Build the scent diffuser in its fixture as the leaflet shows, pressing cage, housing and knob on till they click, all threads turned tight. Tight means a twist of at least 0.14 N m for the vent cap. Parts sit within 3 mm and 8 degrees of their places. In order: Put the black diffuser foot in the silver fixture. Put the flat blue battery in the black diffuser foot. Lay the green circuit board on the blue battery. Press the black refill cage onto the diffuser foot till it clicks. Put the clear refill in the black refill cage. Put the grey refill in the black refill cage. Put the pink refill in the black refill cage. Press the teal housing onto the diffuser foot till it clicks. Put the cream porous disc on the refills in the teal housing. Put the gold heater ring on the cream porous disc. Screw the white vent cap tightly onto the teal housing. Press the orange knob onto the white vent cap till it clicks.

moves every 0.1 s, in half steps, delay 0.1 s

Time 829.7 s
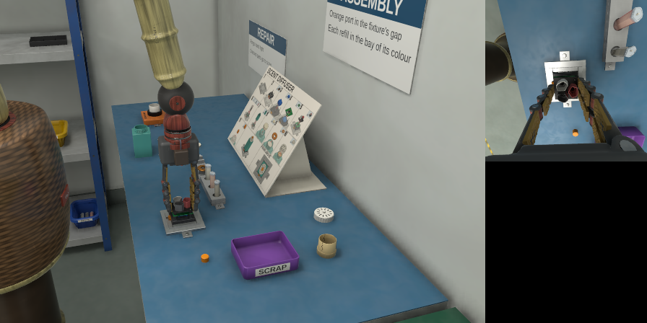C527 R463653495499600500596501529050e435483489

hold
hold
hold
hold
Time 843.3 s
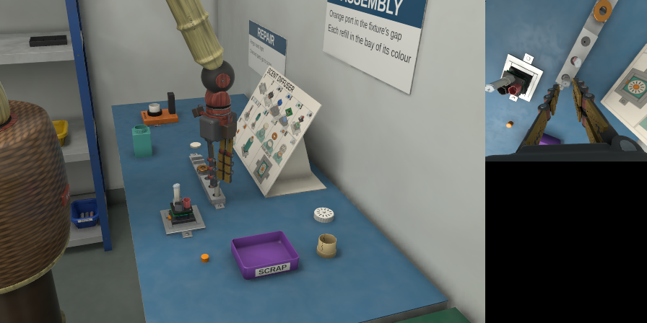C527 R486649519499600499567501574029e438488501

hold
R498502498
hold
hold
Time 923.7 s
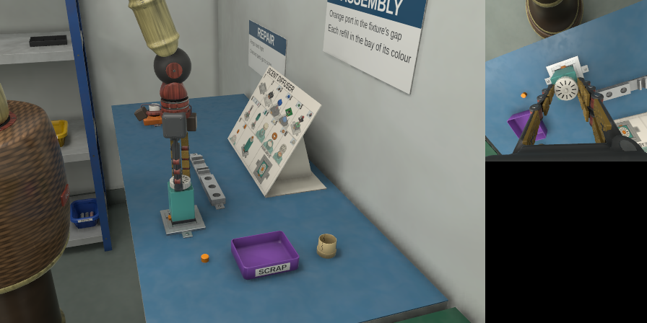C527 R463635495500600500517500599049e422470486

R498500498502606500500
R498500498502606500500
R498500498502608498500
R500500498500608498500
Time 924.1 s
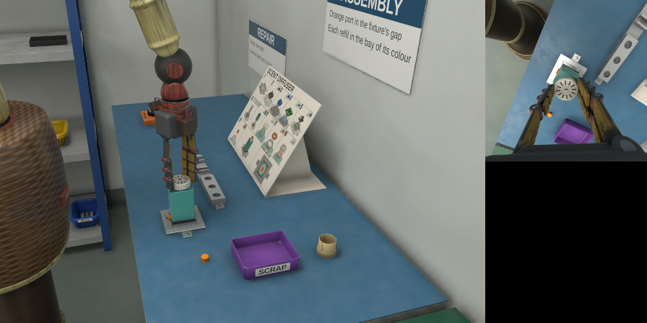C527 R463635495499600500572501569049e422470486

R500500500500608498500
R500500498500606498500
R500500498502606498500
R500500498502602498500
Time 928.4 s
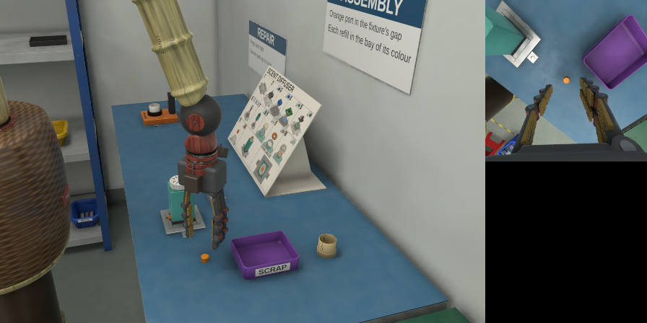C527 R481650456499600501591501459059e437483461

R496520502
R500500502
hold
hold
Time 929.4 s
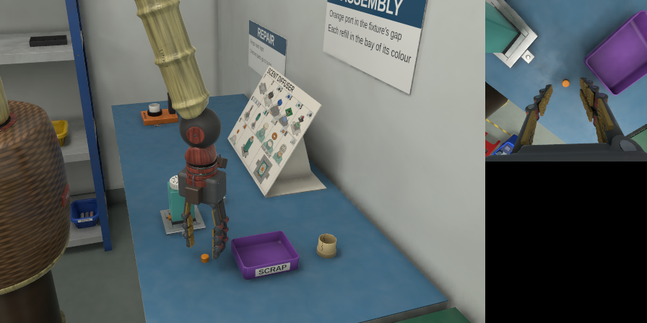C527 R481655456500600500592501460059e440489460

R500496500
hold
hold
R498512502500500500469
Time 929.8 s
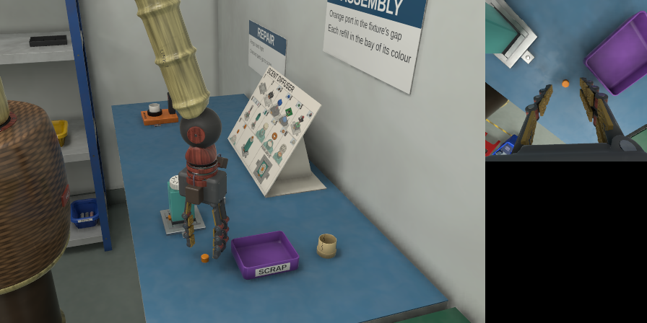C527 R481655456500600500592501460059e440489461

R498524502
R496532502
R498528500
R498518500
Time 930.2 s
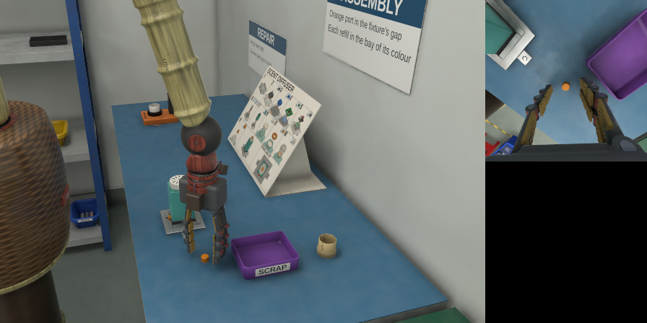C527 R481660456499600500592501460058e442492461

R498508500
hold
hold
hold
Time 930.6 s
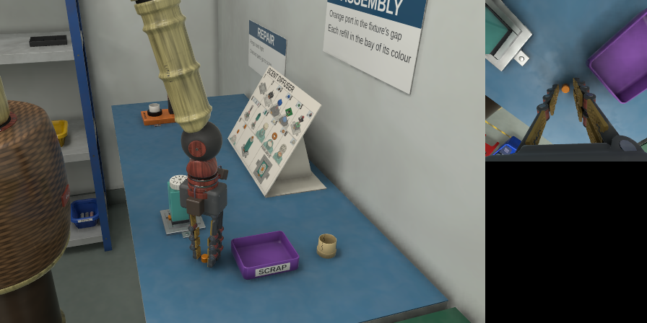C527 R481662456499600500592501460028e443495460

hold
R496496500498500498472
hold
R496496502
hold
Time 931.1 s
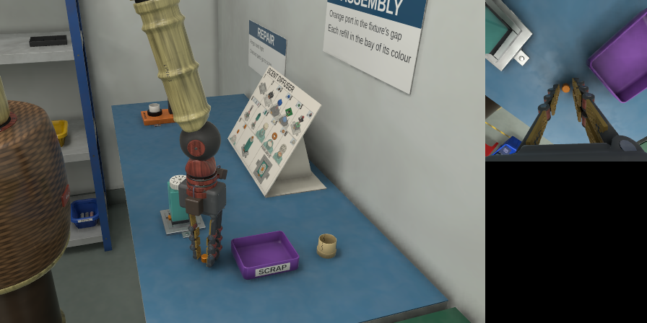C527 R481662456500600500592500460028e443494461

hold
hold
hold
hold
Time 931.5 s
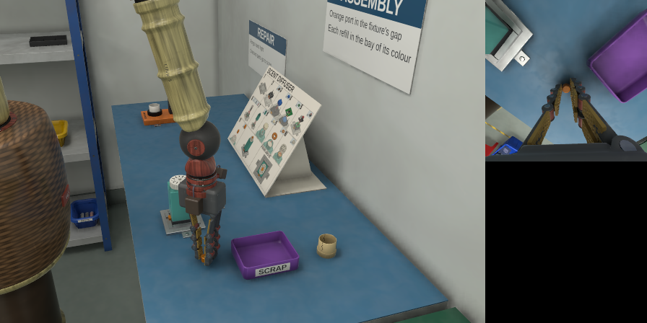C527 R481662456500600500592500460017e443494461

hold
hold
R498466502500498500500
R496434506500492500500
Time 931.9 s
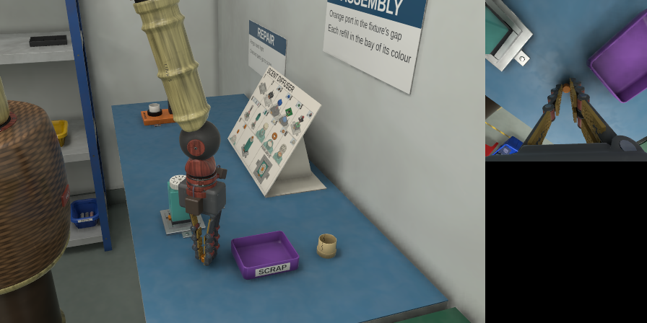C527 R481662456500600500592500460016e443494461

R491406518500482500500
R481404533500472502500
R474406553500462502500
R468412569500454502500
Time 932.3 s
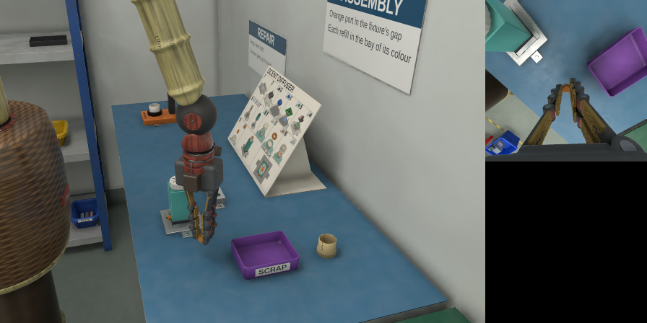C527 R479647460501600500596499471016e435482464

R459422589502450502500
R455430601502448502500
R451446602502450502500
R455458595502456500500
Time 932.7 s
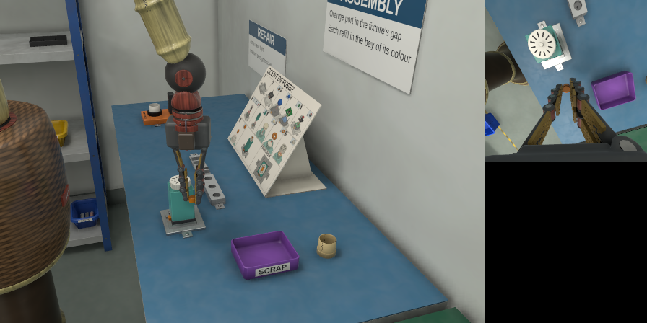C527 R472631476500600499600500503016e423468474

R461476579502468502500
R470488563502480502500
R479502541502488502500
R487508526
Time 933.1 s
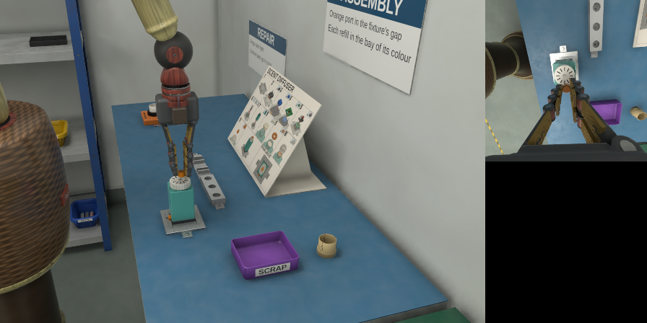C527 R464626492500600499596500526016e416463483

R492510510
R496506502
hold
hold
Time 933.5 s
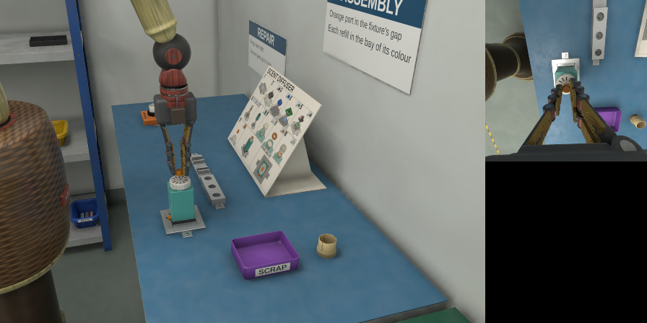C527 R463628496500600500596500529016e417464485

hold
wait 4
R498502496
R498506496
hold
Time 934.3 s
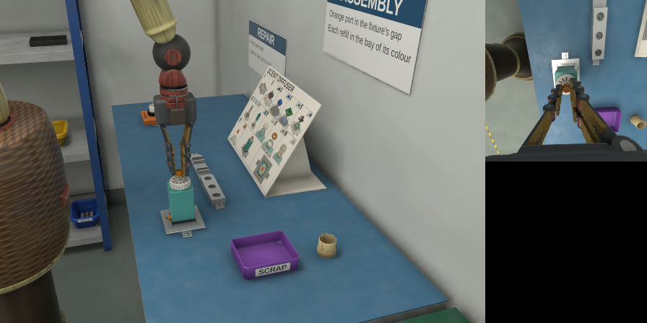C527 R463628496500600500596500529016e418465485

hold
hold
hold
R498500498
R500502498
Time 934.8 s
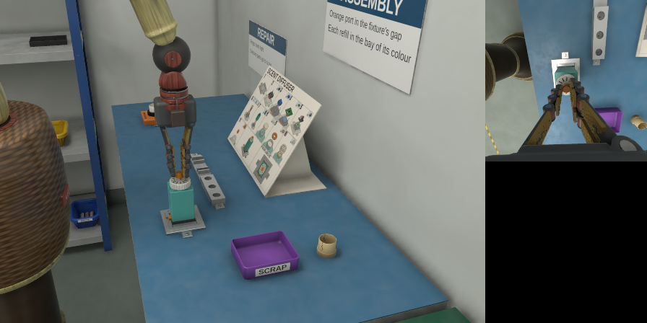C527 R463629496500600500596500529016e418465485

R500506498
R498506498
R496506498
R498506496
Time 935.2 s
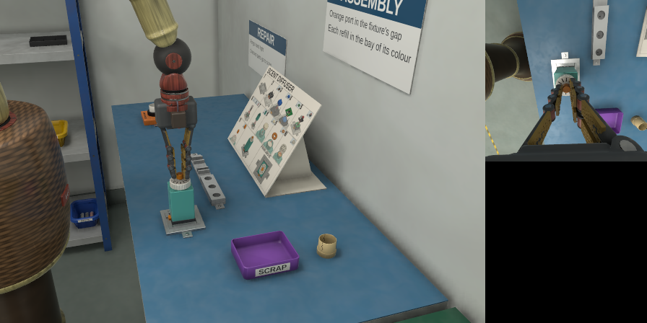C527 R463631496500600500596500529016e419466485

R500500498
hold
R498500498
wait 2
R498502498
R498508498
R498512498
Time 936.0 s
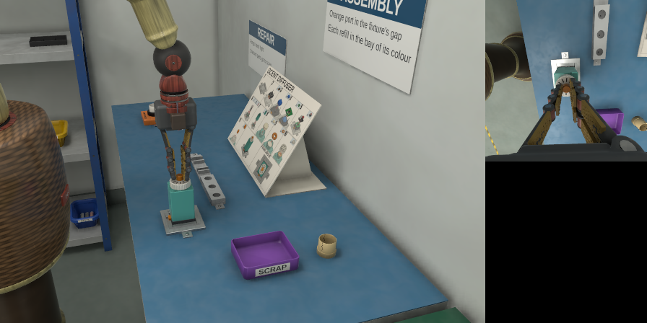C527 R463631496500600500596500529016e419467485

R498514498
R498516498
hold
hold
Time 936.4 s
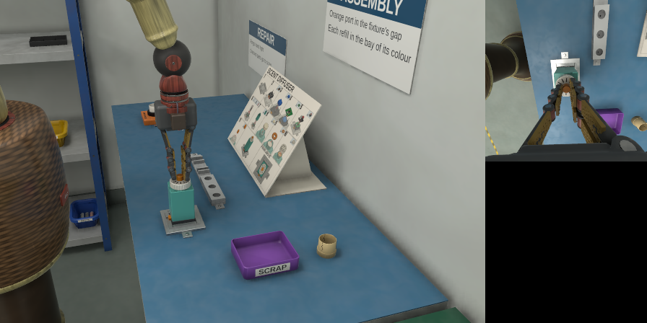C527 R463631496500600500596500529016e420467486

hold
R496518498
R496520498
hold
R496520496
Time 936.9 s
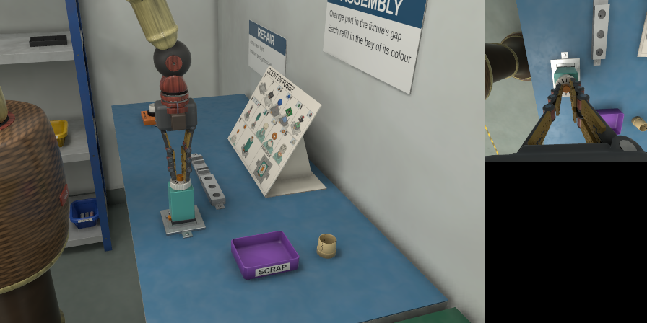C527 R463631496500600500596500529016e420467486

R494520496
hold
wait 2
R494510496500500500512
R494498496
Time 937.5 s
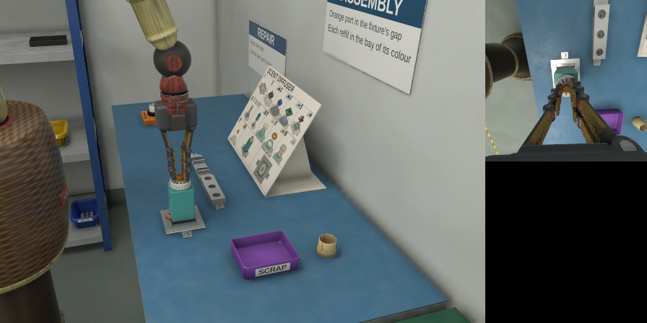C527 R463631496500600500596500529016e420467486

R494496496
hold
R494496498500500498500
R496496498
